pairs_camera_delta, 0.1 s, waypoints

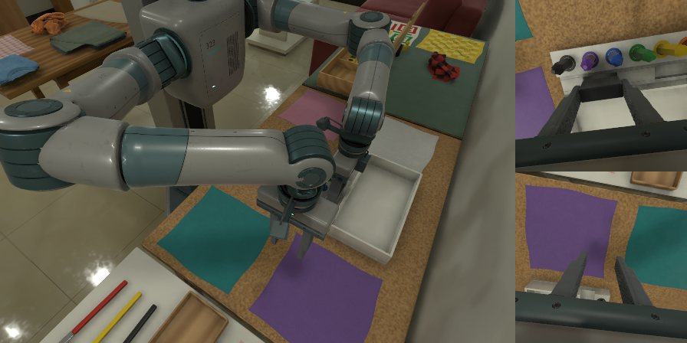R 64 150 589, 0 65 76, -84 -41 35, 50. L 216 57 787, 0 65 76, 55 -63 55, 69. Base. Camera 711, 0 -66 -76

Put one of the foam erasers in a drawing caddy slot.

R: position x=+0 y=+0 z=+0 rotation rx=-0.4 ry=-0.3 rz=-0.1 | L: position x=-1 y=+8 z=+9 rotation rx=-0.1 ry=+0.0 rz=+0.0 grip=-4 | base forward=+0 left=+0 turn_left=+0.0
